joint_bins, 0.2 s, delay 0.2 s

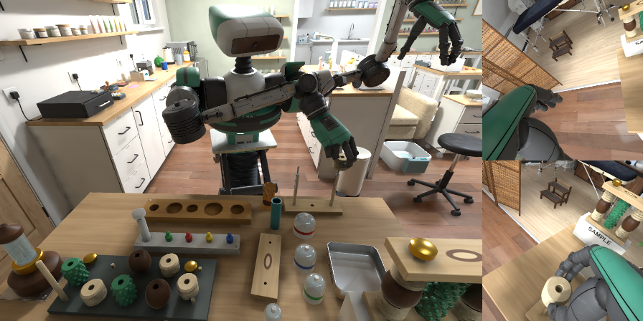R joints 97 4 -77 98 57 -81 88, 435 205 194, -8 33 -94, 98 19 -2, 36, tips 15 21 124, 24 72 125, 6 72 125, -10 43 56, -22 42 51. L joints 160 84 -92 103 88 -116 30, 342 448 431, 0 0 -100, -95 -30 0, 96, tips 15 12 123, 21 -106 124, 4 -106 125, -13 -107 122, -28 -104 102. Torso joints 238. Base. Camera 949 -157 530, -85 13 -51, 17 99 -2

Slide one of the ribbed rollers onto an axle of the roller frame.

126 129 127 129 126 129 129 56 128 128 128 128 128 128 128 128 128 128 128 128 128 128 128 128 128 128 128 128 128 128 255 128 128 128 128 128 128 128 128 128 128 128 128 128 128 128 128 128 128 128
